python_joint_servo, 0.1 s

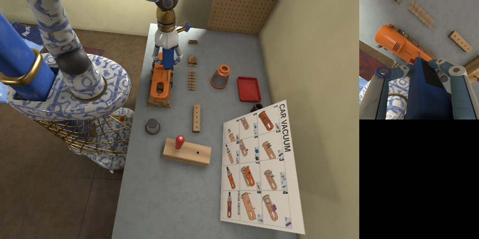R joints 54 0 67 116 -1 62 97, 403 71 1004, 3 0 -100, 11 -99 1, 35, tips 0 -21 144, 30 13 146, -21 12 145. Torso joints 470. Base. Camera 432 -482 1582, 6 44 -90, 100 5 8
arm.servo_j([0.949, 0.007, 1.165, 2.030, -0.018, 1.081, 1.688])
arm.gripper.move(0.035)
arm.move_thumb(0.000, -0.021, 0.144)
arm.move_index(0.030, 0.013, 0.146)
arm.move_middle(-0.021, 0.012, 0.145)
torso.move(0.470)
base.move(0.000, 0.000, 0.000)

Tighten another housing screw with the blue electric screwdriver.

arm.servo_j([0.947, 0.007, 1.166, 2.031, -0.020, 1.079, 1.692])
arm.gripper.move(0.020)
arm.move_thumb(-0.001, -0.006, 0.137)
arm.move_index(-0.022, -0.002, 0.109)
arm.move_middle(0.022, 0.000, 0.114)
